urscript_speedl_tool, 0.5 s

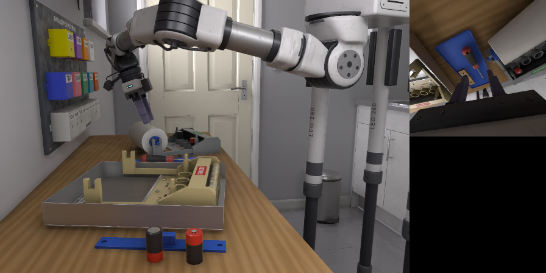R -174 135 1018, 33 94 2, 5 -4 100, 41. Base. Camera 278, 0 19 98, 100 1 0

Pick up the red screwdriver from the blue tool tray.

speedl(in_tool([0.022, -0.042, 0.092, -0.05, -0.07, -0.28]), a=5)
rq_move(159)
set_base([0.000, 0.000, 0.000])
